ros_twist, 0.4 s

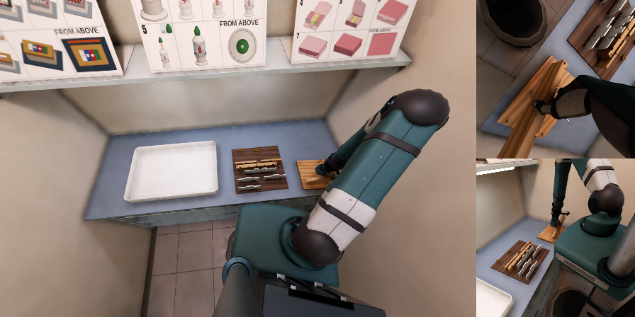R 452 -235 144, 30 -71 -64, 10 69 -72, 0, tips 51 36 121, 20 41 115, 5 36 70. Base. Camera 4 186 964, 47 9 -88, 18 -98 0

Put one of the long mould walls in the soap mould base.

twist: {linear: {x: 0.001, y: -0.025, z: -0.001}, angular: {x: -0.01, y: 0.02, z: 0.00}}
gripper: {position: 0.000}
thumb: {thumb_x: 0.000, thumb_y: 0.000, thumb_z: 0.000}
index: {index_x: 0.000, index_y: 0.000, index_z: 0.000}
middle: {middle_x: 0.000, middle_y: 0.000, middle_z: 0.000}
cmd_vel: {linear: {x: 0.000, y: 0.000}, angular: {z: 0.000}}
